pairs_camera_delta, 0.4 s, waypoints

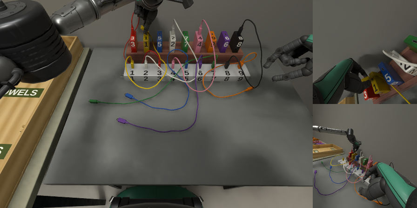R 300 -86 382, -57 43 70, -34 -90 28, 13, tips 15 27 125, 15 67 126, 6 44 74, -10 40 66, -22 39 59. L -45 -301 592, -32 49 81, 3 86 -50, 2, tips 18 -35 125, 16 -59 125, 6 -45 63, -10 -44 56, -22 -42 51. Base. Head 0 48. Camera 461, 0 -55 -83

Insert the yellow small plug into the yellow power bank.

R: position x=+0 y=+0 z=+0 grip=-1 thumb thumb_x=+0 thumb_y=+0 thumb_z=+0 index index_x=+0 index_y=+0 index_z=+0 middle middle_x=+0 middle_y=+0 middle_z=+0 ring ring_x=+0 ring_y=+0 ring_z=-1 little little_x=+0 little_y=+0 little_z=-1 | L: position x=+0 y=-2 z=-3 grip=-2 thumb thumb_x=+0 thumb_y=-11 thumb_z=-3 index index_x=+2 index_y=+11 index_z=-4 middle middle_x=+0 middle_y=+0 middle_z=+1 ring ring_x=+0 ring_y=+0 ring_z=+0 little little_x=+0 little_y=+0 little_z=+0 | base forward=+0 left=+0 turn_left=+0.0 | head pan=-0.1 tilt=-0.1
